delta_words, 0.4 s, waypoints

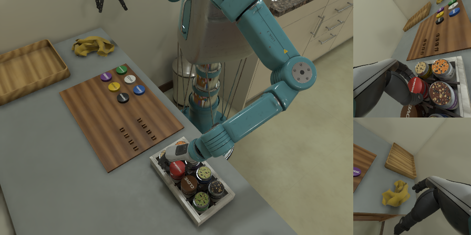R -297 632 1139, 0 100 0, -99 0 -12, 96, tips 15 -12 123, 21 106 124, 4 106 125. L 4 756 389, -1 100 -2, 99 1 -16, 44, tips 14 -16 124, 21 -75 125, 4 -76 126. Base. Camera 841, 0 79 62, 100 0 0

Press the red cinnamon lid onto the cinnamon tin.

R right 0 L right 1 down 15 close 15t502477495i499515497m500508498 B500500500
